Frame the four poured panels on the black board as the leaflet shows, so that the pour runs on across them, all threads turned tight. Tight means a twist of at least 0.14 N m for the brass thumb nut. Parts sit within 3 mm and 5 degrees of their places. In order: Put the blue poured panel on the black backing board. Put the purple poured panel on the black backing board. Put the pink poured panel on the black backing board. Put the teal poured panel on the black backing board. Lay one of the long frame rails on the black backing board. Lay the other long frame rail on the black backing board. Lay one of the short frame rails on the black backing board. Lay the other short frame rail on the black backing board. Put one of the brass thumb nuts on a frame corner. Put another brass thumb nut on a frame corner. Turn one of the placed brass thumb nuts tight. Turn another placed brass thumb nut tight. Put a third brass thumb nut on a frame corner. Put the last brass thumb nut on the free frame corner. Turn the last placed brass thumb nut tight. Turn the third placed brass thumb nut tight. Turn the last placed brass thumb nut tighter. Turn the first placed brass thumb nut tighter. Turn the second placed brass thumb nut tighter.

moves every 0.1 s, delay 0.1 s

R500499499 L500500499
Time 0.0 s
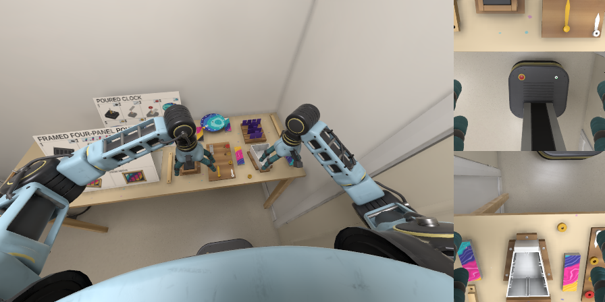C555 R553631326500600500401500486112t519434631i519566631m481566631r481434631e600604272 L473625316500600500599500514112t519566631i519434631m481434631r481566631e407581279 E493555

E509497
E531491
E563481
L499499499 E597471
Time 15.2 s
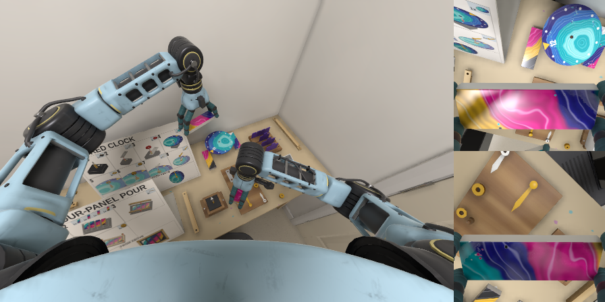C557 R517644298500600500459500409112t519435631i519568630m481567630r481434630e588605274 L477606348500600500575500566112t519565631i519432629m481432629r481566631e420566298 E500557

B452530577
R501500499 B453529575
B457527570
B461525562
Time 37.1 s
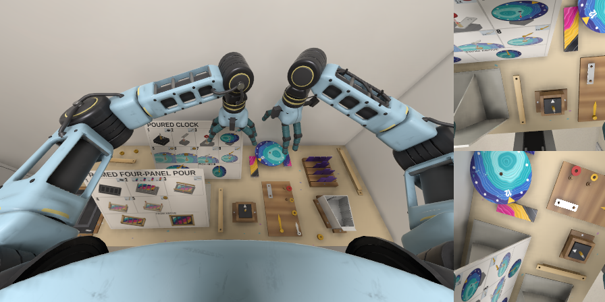C557 R547606334500600500532500405112t519425626i519575626m481575626r481425626e605567287 L507606328500600500600500491112t519575626i519425626m481425626r481575626e435564303 E500557

B510461500
B509466500
B508471500
B506476500
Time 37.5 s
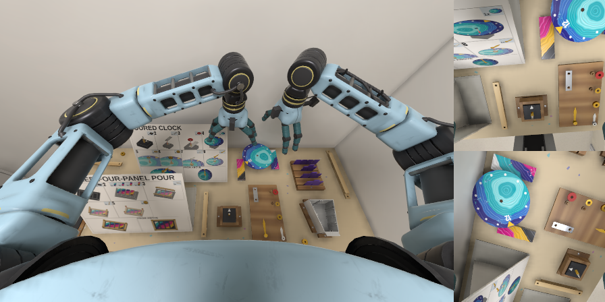C557 R546606334500600500532500405112t519425626i519575626m481575626r481425626e604568288 L506606328500600500600500491112t519575626i519425626m481425626r481575626e434564303 E500557

B505481500
B504486500
B502492500
hold
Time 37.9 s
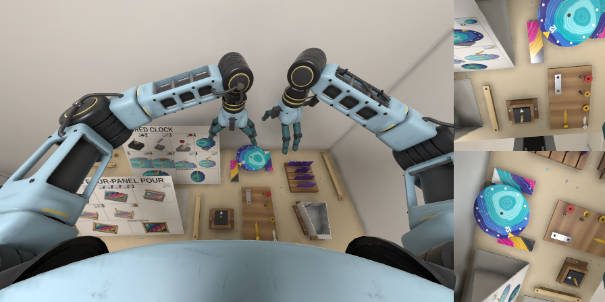C557 R546606334500600500532500405112t519425626i519575626m481575626r481425626e604567287 L506606328500600500600500491112t519575626i519425626m481425626r481575626e434564303 E500557

hold
hold
hold
hold
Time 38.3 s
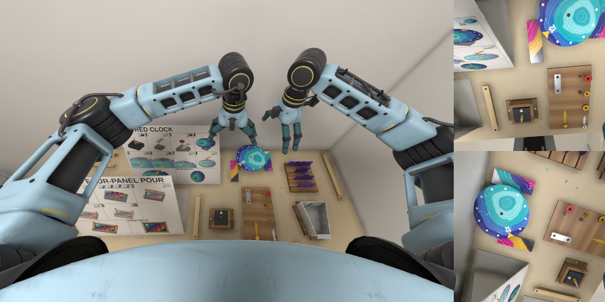C557 R547606334500600500532500405112t519425626i519575626m481575626r481425626e606567288 L507606328500600500600500491112t519575626i519425626m481425626r481575626e436564303 E500557

hold
R500502499e499503501 L499503499e500503500
R498508498e499509501 L498508498e500509500
R498514498e499515501 L498514498e501515500
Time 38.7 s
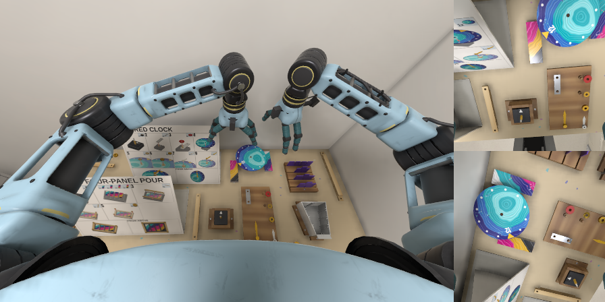C557 R547606334500600500532500405112t519425626i519575626m481575626r481425626e605567288 L507606328500600500600500491112t519575626i519425626m481425626r481575626e435564303 E500557

R498515499e499517501 L499515499e501516500
R499510499 L500510499e501511500
R500504499
hold
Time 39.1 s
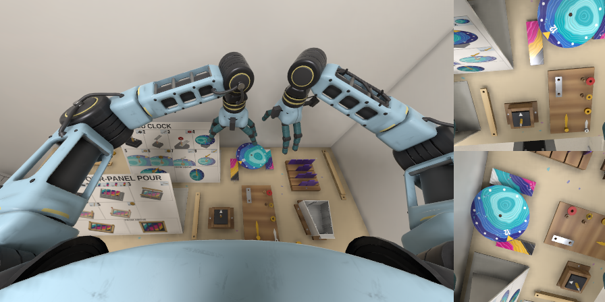C557 R547606334500600500532500405112t519425626i519575626m481575626r481425626e605567287 L507606328500600500600500491112t519575626i519425626m481425626r481575626e436564303 E500557

hold
L498500499
hold
L499501499500501500500m500502501r500498501
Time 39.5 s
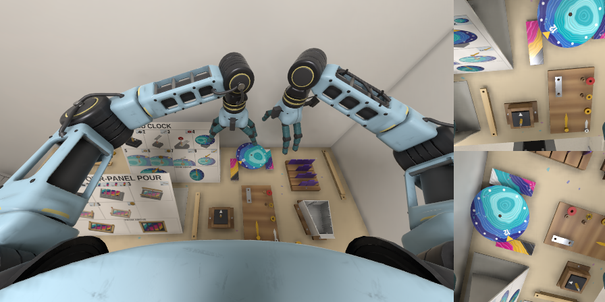C557 R547606334500600500532500405112t519425626i519575626m481575626r481425626e606568288 L507606328500600500600500491112t519575626i519425626m481425626r481575626e436564303 E500557

L499507495500507500500t500497501i500505502m500507503r500493503
L499516489500515500500t500499501i500501501m500501500r500499500
L498531481500527500500t500498501i500504502m500505502r500495502
L497543473500539500500t500495503i500509504m500509504r500490504
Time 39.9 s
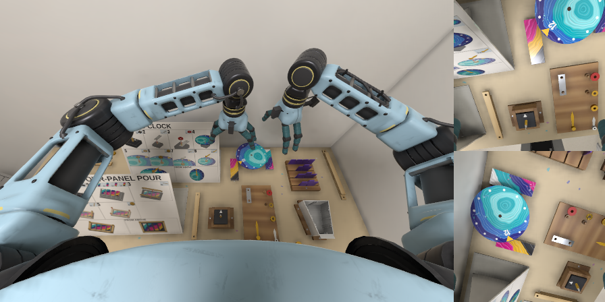C557 R547606334500600500532500405112t519425626i519575626m481575626r481425626e605568288 L507613324500600500595500470112t519573627i519428627m481430628r481571628e434566302 E500557

L497553468500547500500t499500500i500498499m500497499r500502499
L497557466500552499500
L497560464500554499500r500507497
L497560465500554499500
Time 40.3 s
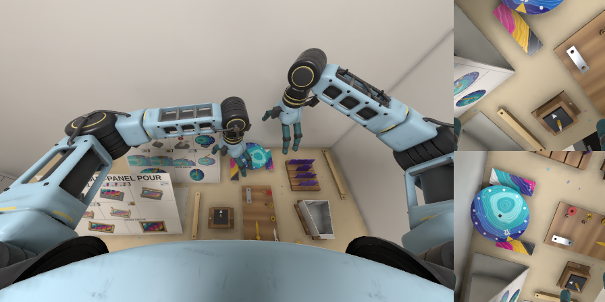C557 R547606334500600500532500405112t519425626i519575626m481575626r481425626e606568288 L506631315500600500566500425112t518573627i519427627m481427627r481572627e431573300 E500557

L497559472500554500500i500499500m500499499
L497557484500552500500
L497543512499539500500
L498527541500524499500
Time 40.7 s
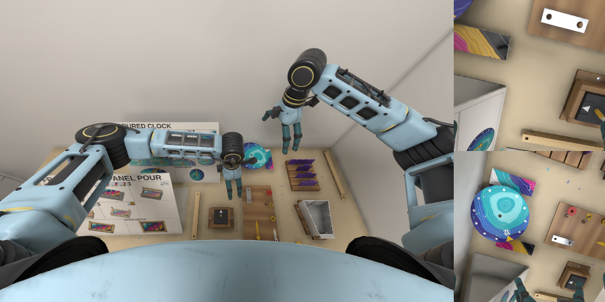C557 R547606334500600500532500405112t519425626i519575626m481575626r481425626e606568288 L506651309499600500511500401112t518573627i519426627m481426626r481574627e432579299 E500557

L498516560500511499500
L499513563
L499519549
L499526532
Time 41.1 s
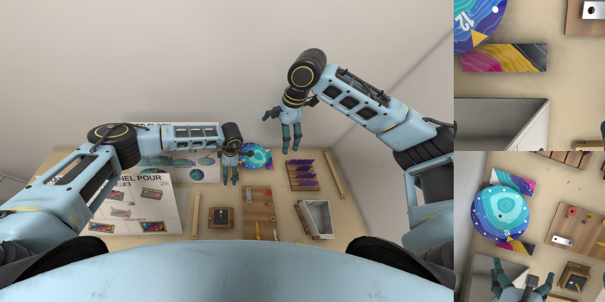C557 R547606334500600500532500405112t519425626i519575626m481575626r481425626e605568287 L505658330500600499501499400112t518573627i519426627m481426626r481574627e439579299 E500557

L499526515
L499520506
L499511501
L499505500
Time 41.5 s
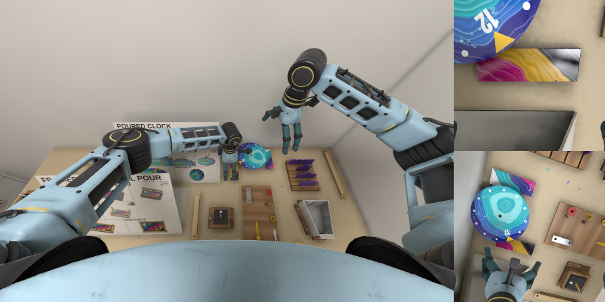C557 R547606334500600500532500405112t519425626i519575626m481575626r481425626e605568288 L505665333500600499501499400112t518573627i519426627m481426626r481574627e443582298 E500557

hold
hold
hold
L497508499500500503500
L496518499500500506500
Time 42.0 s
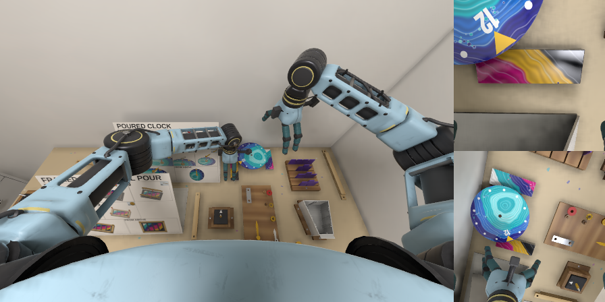C557 R547606334500600500532500405112t519425626i519575626m481575626r481425626e606568288 L505667333498600500501500400112t518573627i519426627m481426626r481574627e443583298 E500557

L497525498500500507500
L498526498
L499521499
L498515499
